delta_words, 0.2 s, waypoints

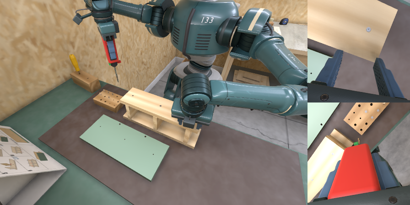R -177 272 575, 1 100 0, -41 0 91, 42. L 116 412 319, 13 95 29, 94 -2 -34, 50. Base. Camera 1429, -1 70 72, 100 2 0

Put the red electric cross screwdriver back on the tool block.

R left 48 away 35 ccw 7 close 10 L left 58 up 1 away 25 tipaway 6 cw 4 tipright 1 B500500500
